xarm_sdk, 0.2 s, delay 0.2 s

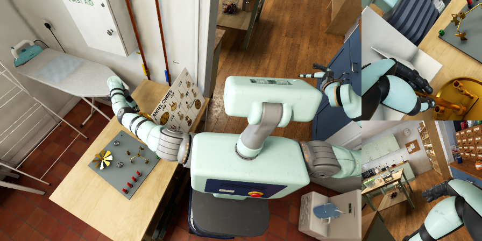R 437 -323 1301, 71 60 -37, 65 -76 3, 81, tips 13 -10 103, 18 89 104, 3 90 105. L 381 551 1001, 1 -1 -100, 48 88 0, 4, tips 13 -29 105, 20 -46 105, 5 -46 105. Base. Camera -234 143 1871, 54 11 -83, 11 -99 -6
right.set_servo_cartesian([437.3, -322.9, 1301.2, 175.4, -68.2, 44.8])
right.set_gripper_position(850)
right.move_thumb(12.6, -10.3, 103.3)
right.move_index(17.8, 89.0, 104.3)
right.move_middle(3.4, 89.6, 105.3)
left.set_servo_cartesian([381.2, 550.9, 1000.7, -179.9, 0.8, 151.1])
left.set_gripper_position(47)
left.move_thumb(12.6, -28.9, 104.6)
left.move_index(19.9, -45.6, 105.0)
left.move_middle(5.1, -46.3, 104.8)
base.move(0.0, 0.0, 0.0)

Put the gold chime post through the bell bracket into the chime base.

right.set_servo_cartesian([436.7, -322.9, 1301.2, 175.2, -68.3, 45.0])
left.set_servo_cartesian([381.8, 550.3, 1001.0, -180.1, 0.3, 141.1])
left.set_gripper_position(0)
left.move_thumb(11.1, -38.3, 101.6)
left.move_index(19.5, -43.4, 103.8)
left.move_middle(5.0, -42.8, 103.2)
base.move(-0.1, 0.0, 0.0)
